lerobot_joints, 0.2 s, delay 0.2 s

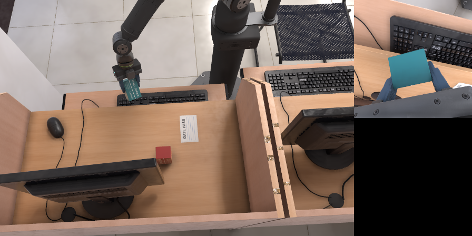R joints -28 43 91 26 38 71, 496 320 838, 3 33 -94, -89 -42 -17, 60. Camera 274 948 1951, 2 -39 -92, -100 5 -4
{"j1.pos": -27.7, "j2.pos": 42.8, "j3.pos": 91.2, "j4.pos": 26.5, "j5.pos": 38.4, "j6.pos": 71.0, "grip.pos": 54}

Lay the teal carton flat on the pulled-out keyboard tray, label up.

{"j1.pos": -12.6, "j2.pos": 54.1, "j3.pos": 80.1, "j4.pos": 50.9, "j5.pos": 51.6, "j6.pos": 60.4, "grip.pos": 52}
